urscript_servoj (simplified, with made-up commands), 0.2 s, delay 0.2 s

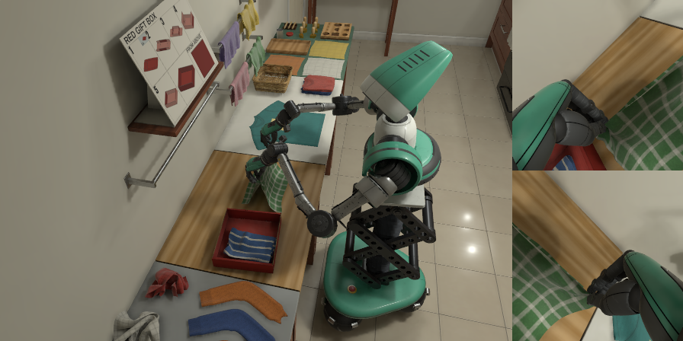R joints 58 35 -49 106 38 -86 41, 551 -105 150, -1 -2 -100, 99 16 -1, 0, tips 16 40 125, 22 53 127, 5 52 126, -13 47 122, -27 49 109. L joints 55 34 -45 106 37 -86 37, 554 110 152, -1 0 -100, -98 17 1, 0, tips 14 -43 124, 22 -50 126, 3 -51 126, -13 -47 122, -28 -49 110. Torso joints 256. Base. Camera 195 1247 1303, 22 -70 -68, -97 -25 -6
right: servoj([1.0140, 0.6088, -0.8529, 1.8564, 0.6565, -1.5033, 0.7096])
right: rq_move(255)
right: set_thumb([0.016, 0.040, 0.125])
right: set_index([0.022, 0.053, 0.127])
right: set_middle([0.005, 0.052, 0.126])
right: set_ring([-0.013, 0.047, 0.122])
right: set_little([-0.027, 0.049, 0.109])
left: servoj([0.9649, 0.5872, -0.7786, 1.8523, 0.6397, -1.5079, 0.6538])
left: rq_move(255)
left: set_thumb([0.014, -0.043, 0.124])
left: set_index([0.022, -0.050, 0.126])
left: set_middle([0.003, -0.051, 0.126])
left: set_ring([-0.013, -0.047, 0.122])
left: set_little([-0.028, -0.049, 0.110])
set_torso([0.256])
set_base([0.000, 0.000, 0.0000])

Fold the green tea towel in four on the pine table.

right: servoj([1.1051, 0.5565, -0.8279, 1.7633, 0.6989, -1.5433, 0.6546])
right: set_thumb([0.021, 0.086, 0.098])
right: set_index([0.018, 0.025, 0.112])
right: set_middle([0.005, 0.037, 0.118])
left: servoj([1.0728, 0.5426, -0.7731, 1.7565, 0.6872, -1.5411, 0.6121])
left: rq_move(254)
left: set_thumb([0.022, -0.084, 0.097])
left: set_index([0.018, -0.025, 0.112])
left: set_middle([0.005, -0.037, 0.118])
left: set_ring([-0.013, -0.046, 0.122])
